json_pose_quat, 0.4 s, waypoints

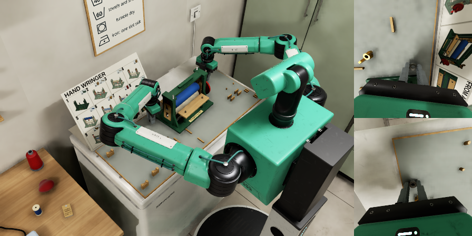R 681 -325 34, 0 0 -100, -99 -12 0, 21. L 633 99 37, 0 0 -100, 99 -15 0, 21. Camera -268 775 1267, 49 -46 -74, -67 -74 2
{"right": {"position": [0.681, -0.325, 0.034], "rotation": [0.001, 0.748, -0.663, -0.002], "gripper": 0.021}, "left": {"position": [0.633, 0.099, 0.037], "rotation": [0.000, 0.758, 0.652, -0.001], "gripper": 0.021}}

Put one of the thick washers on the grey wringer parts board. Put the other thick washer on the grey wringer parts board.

{"right": {"position": [0.681, -0.325, 0.024], "rotation": [0.000, 0.749, -0.663, -0.001], "gripper": 0.036}, "left": {"position": [0.632, 0.099, 0.024], "rotation": [0.001, 0.755, 0.655, 0.000], "gripper": 0.036}}
